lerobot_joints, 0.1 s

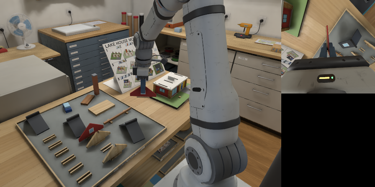R joints 21 18 113 0 49 115, 493 -167 150, -1 1 -100, -70 72 1, 7. Torso joints 552. Base. Camera -56 345 585, 63 -57 -52, -67 -74 1
{"j1.pos": 21.2, "j2.pos": 18.4, "j3.pos": 112.9, "j4.pos": 0.3, "j5.pos": 49.1, "j6.pos": 114.6, "grip.pos": 7, "t1.pos": 551.6, "forward.pos": 0.0, "left.pos": 0.0, "turn_left.pos": 0.0}

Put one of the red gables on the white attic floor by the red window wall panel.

{"j1.pos": 26.6, "j2.pos": 22.5, "j3.pos": 106.2, "j4.pos": 0.1, "j5.pos": 51.2, "j6.pos": 118.4, "grip.pos": 0, "t1.pos": 551.6, "forward.pos": 0.1, "left.pos": 0.0, "turn_left.pos": 0.0}
